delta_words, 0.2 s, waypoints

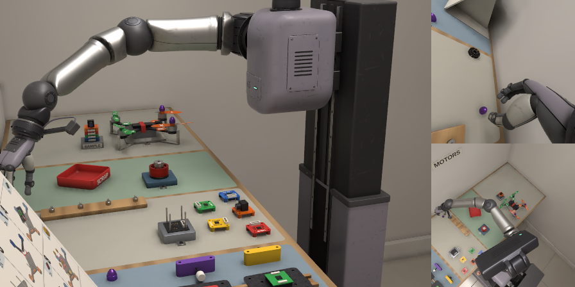R -396 447 1056, 1 100 1, -46 1 -89, 29, tips 13 19 104, 20 60 106, 5 60 105, -8 33 55. Base. Camera 523, 0 31 95, 100 1 0

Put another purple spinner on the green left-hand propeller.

R left 1 down 27 near 4 ccw 2 open 1t500500500i500500500r500500500 B500500500
